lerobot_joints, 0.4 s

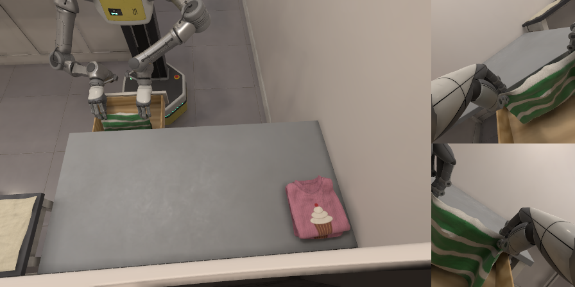R joints 31 29 -50 109 -22 -67 71, 687 -95 833, 58 5 -81, 81 0 58, 0, tips 18 46 133, 24 61 137, 6 61 136, -12 53 132. L joints 92 48 -100 103 -144 58 -78, 688 104 834, 26 -5 -96, -97 0 -26, 0, tips 18 -48 132, 24 -63 135, 7 -64 136, -11 -57 131. Torso joints 624. Base. Camera 1374 390 1844, -44 6 -89, 7 100 3
{"right_j1.pos": 31.2, "right_j2.pos": 29.0, "right_j3.pos": -50.1, "right_j4.pos": 109.2, "right_j5.pos": -22.1, "right_j6.pos": -67.5, "right_j7.pos": 70.9, "right_grip.pos": 0, "right_thumb_x.pos": 17.8, "right_thumb_y.pos": 45.6, "right_thumb_z.pos": 133.2, "right_index_x.pos": 24.3, "right_index_y.pos": 60.9, "right_index_z.pos": 136.6, "right_middle_x.pos": 5.7, "right_middle_y.pos": 61.0, "right_middle_z.pos": 135.9, "right_ring_x.pos": -11.5, "right_ring_y.pos": 52.6, "right_ring_z.pos": 131.7, "left_j1.pos": 92.5, "left_j2.pos": 48.0, "left_j3.pos": -100.0, "left_j4.pos": 103.4, "left_j5.pos": -144.2, "left_j6.pos": 57.9, "left_j7.pos": -77.5, "left_grip.pos": 0, "left_thumb_x.pos": 18.3, "left_thumb_y.pos": -47.6, "left_thumb_z.pos": 131.9, "left_index_x.pos": 24.4, "left_index_y.pos": -63.5, "left_index_z.pos": 135.5, "left_middle_x.pos": 6.7, "left_middle_y.pos": -64.3, "left_middle_z.pos": 135.6, "left_ring_x.pos": -11.2, "left_ring_y.pos": -57.1, "left_ring_z.pos": 131.3, "t1.pos": 624.2, "forward.pos": 0.0, "left.pos": 0.0, "turn_left.pos": 0.0}

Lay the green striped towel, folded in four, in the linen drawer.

{"right_j1.pos": 29.3, "right_j2.pos": 29.7, "right_j3.pos": -51.2, "right_j4.pos": 112.7, "right_j5.pos": -22.2, "right_j6.pos": -70.0, "right_j7.pos": 71.0, "right_grip.pos": 0, "right_thumb_x.pos": 21.8, "right_thumb_y.pos": 76.3, "right_thumb_z.pos": 117.0, "right_index_x.pos": 21.1, "right_index_y.pos": 38.2, "right_index_z.pos": 126.1, "right_middle_x.pos": 6.3, "right_middle_y.pos": 49.8, "right_middle_z.pos": 130.7, "right_ring_x.pos": -11.5, "right_ring_y.pos": 52.6, "right_ring_z.pos": 131.7, "left_j1.pos": 91.5, "left_j2.pos": 48.6, "left_j3.pos": -99.9, "left_j4.pos": 108.0, "left_j5.pos": -146.6, "left_j6.pos": 61.3, "left_j7.pos": -74.6, "left_grip.pos": 0, "left_thumb_x.pos": 21.3, "left_thumb_y.pos": -74.5, "left_thumb_z.pos": 117.8, "left_index_x.pos": 21.9, "left_index_y.pos": -44.1, "left_index_z.pos": 126.8, "left_middle_x.pos": 6.5, "left_middle_y.pos": -53.4, "left_middle_z.pos": 130.1, "left_ring_x.pos": -11.2, "left_ring_y.pos": -57.0, "left_ring_z.pos": 131.3, "t1.pos": 623.7, "forward.pos": 0.1, "left.pos": 0.0, "turn_left.pos": 0.0}
